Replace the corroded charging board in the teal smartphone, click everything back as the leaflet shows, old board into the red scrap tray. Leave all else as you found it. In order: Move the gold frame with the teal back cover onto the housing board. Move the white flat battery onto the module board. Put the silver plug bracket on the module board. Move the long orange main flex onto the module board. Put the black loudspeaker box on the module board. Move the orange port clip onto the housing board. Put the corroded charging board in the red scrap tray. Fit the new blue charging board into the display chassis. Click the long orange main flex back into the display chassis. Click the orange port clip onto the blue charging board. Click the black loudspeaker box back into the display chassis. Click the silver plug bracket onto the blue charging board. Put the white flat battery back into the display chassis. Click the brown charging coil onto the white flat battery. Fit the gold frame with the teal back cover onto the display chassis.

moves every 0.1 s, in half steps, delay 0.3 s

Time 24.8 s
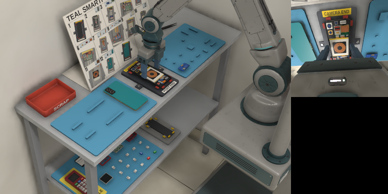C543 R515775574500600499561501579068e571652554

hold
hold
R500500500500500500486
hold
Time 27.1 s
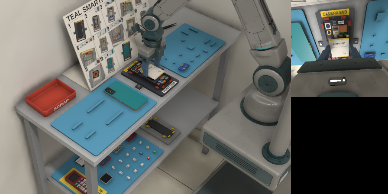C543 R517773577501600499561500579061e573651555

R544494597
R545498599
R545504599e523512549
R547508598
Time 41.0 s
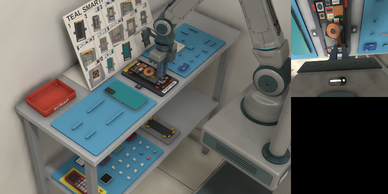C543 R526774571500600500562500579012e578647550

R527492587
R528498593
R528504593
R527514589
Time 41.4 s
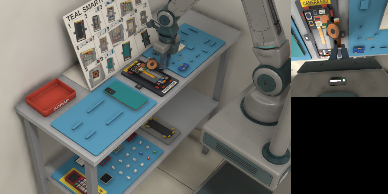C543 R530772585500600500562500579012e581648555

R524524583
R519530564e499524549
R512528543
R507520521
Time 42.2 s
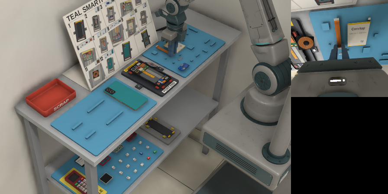C543 R538779609500600500562500579012e581654570

R500508500
hold
R500504500500500500510
R500504500500500500508
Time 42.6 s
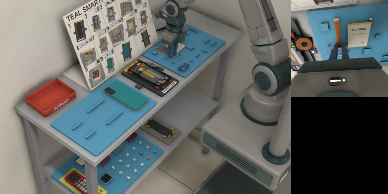C543 R538780609500600500562500579012e580655571

hold
hold
hold
hold
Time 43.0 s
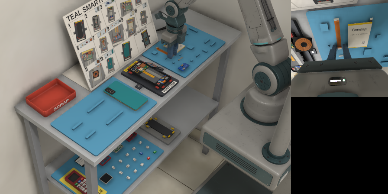C543 R538781609500600500562500579020e580655571

R500488500
R500476498500502500500
R499474496500508500500
R499480490500516500500
R497482476500532500500
R494478460500550500503
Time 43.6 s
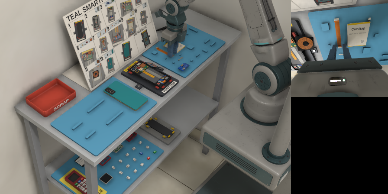C543 R538777608500600500563500578020e581653569

R491476441500566500500
R490480429500576500500
R489488423498582500500
R489494421498582500500
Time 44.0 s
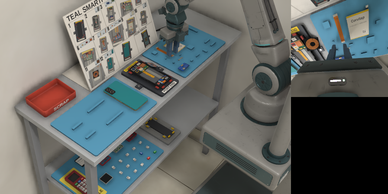C543 R537773601500600500584500554023e581650562

R489500423498584500500
R489502421500582500500
R489506423500582500500
R489510427500578500500
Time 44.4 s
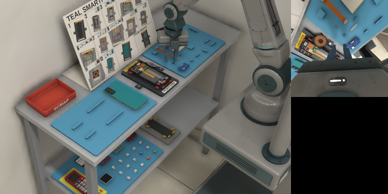C543 R534772584499600499600501492023e580647551

R492512443498564500500
R494510458500546500500
R497506476500528500500
R498504488500514500500
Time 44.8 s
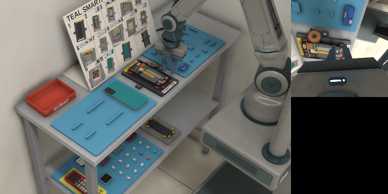C543 R532773571499600499586501450023e578645542

hold
hold
hold
hold
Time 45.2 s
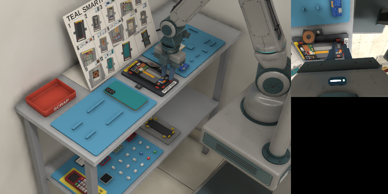C543 R532774568499600499579501439023e577646540

hold
R500506500
R500512498
R500512498
R500508500
hold
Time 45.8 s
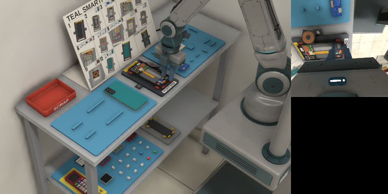C543 R532776568499600499579501439023e576646541

R500502500500500500486
R502502500
R504502497
R505502495500500500500
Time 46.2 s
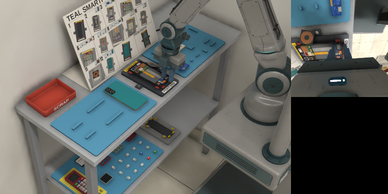C543 R531776568499600499579501439019e575646541

R507502495500500502500
R504500497505500505500
R502500500505500509500
R502498500505500507496
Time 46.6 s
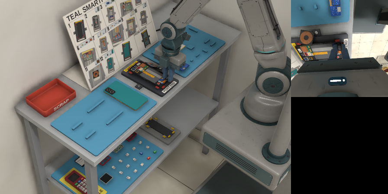C543 R532776567498600500579501439014e576646540

R500498500503500504504
R496500503502500502500
R494500503503500504510
R496500503500500502504
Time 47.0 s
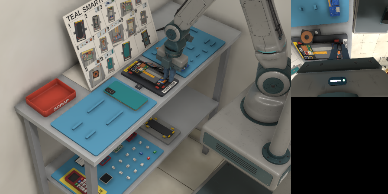C543 R532776567494600503579507439013e578645539

R496498503498500498500
R498498502495500493504
R498496502492500489507
R498496502490500485500
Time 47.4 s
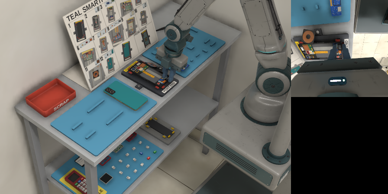C543 R532776568493600503579508439017e577645540

R497498505488500484500
R497502505
R496504503495500495500
R498504500
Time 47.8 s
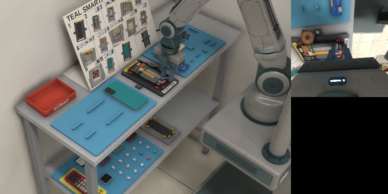C543 R531776568502600496579496439024e574647541

hold
hold
R500502500500500502485
hold
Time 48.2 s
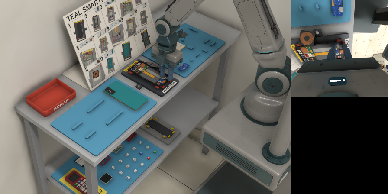C543 R531776568505600494579493439025e572648543

hold
hold
hold
R500498500
R500494500
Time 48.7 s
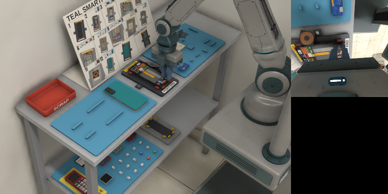C543 R531776568504600494579493439014e573648543

R498490502
R498486502
R500490500
hold
hold
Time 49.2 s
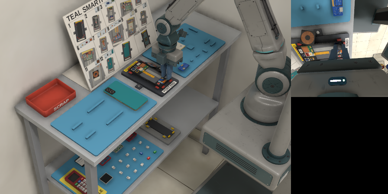C543 R531774569504600494579493439014e574647542

hold
R503496508
R509494517502500500500
R517492534
R528492551502500502500
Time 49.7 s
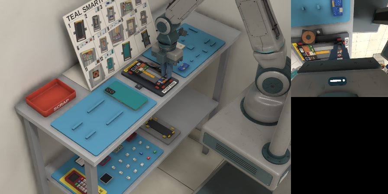C543 R531774569504600494579493439014e574647542

R536490568
R542490579503502504500
R543494585
R545498584505500503500
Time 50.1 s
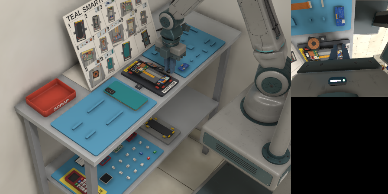C543 R536772578503600496579495439014e577646545

R545504584
R545508584505500503500
R542516583
R539524575503502504500
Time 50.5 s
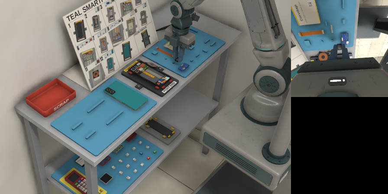C543 R545771595501600498579498438014e580647551

R530528556
R520526540
R509518521
R505512509502500500500
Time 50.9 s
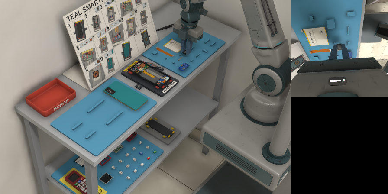C543 R553776611499600499578500437014e580650561

R500508502
R500510500
R500510498
R500508498
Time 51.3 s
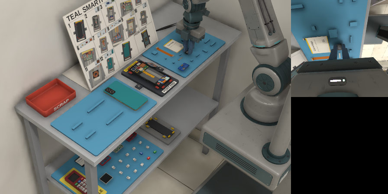C543 R554778613499600500578501438014e579652564

R500504500
R500502500500500500510
R500500500500500500508
hold
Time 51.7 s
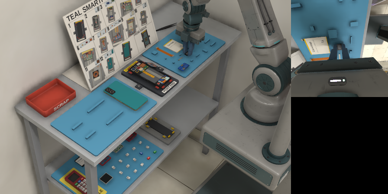C543 R554780613499600500578501437015e578652564

R500500500
hold
hold
R500488500
R500478498500498500500
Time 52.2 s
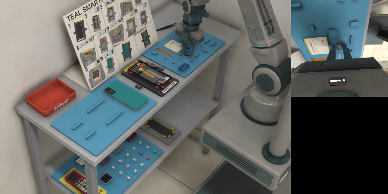C543 R554780612499600500578501437022e578652564

R497474494500492502500
R494480487502484502500
R484480470504468499500
R470478450504450499497
R459480429506434501500
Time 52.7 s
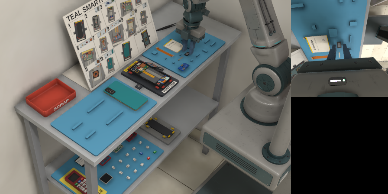C543 R553776612498600500580502440022e581650562

R456484418508424501500
R453490410508418501500
R450494408508416501500
R451500410508416501500
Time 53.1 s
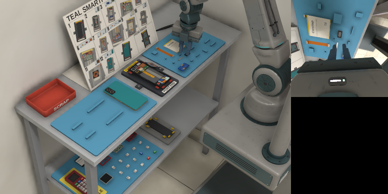C543 R547773601497600504596503473019e583646553

R451502410508418501500
R451506410506420499500
R453508416506424499500
R464508432506438501500
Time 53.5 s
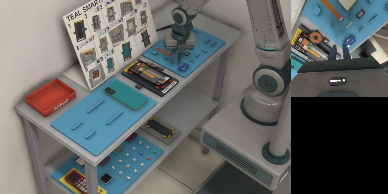C543 R537772583494599508595503532019e584644546

R474506449504454501500
R486504470502472500500
R492504485500486500500
hold
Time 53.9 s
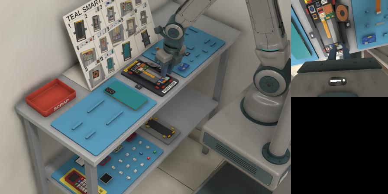C543 R528773566489599509567500575019e582644543

hold
R500500502500500500500
hold
hold
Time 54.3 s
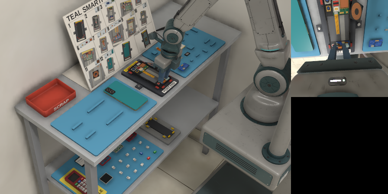C543 R527774564489599508562500579019e582644543

R500500500
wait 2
R500506500
R502512500
R502514500
R500508500
R500504500
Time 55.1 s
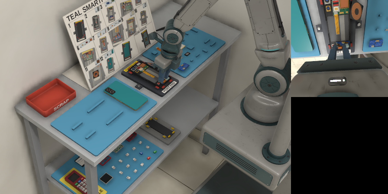C543 R527775564489599508562500579019e581644543

hold
hold
R500500500500500500489
hold
hold
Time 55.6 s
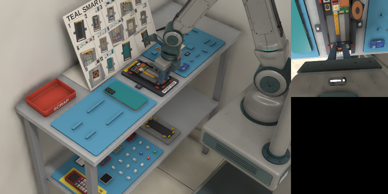C543 R527776564489599508562500579019e580645544

hold
R500500500500500500495
R500498500
R500494500
R500486500
R500484500
R500488500
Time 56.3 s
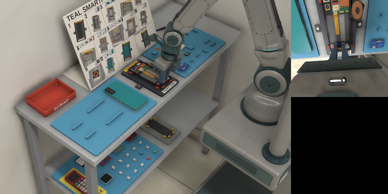C543 R527776564489599508562500579012e580645544

hold
hold
hold
R495498495
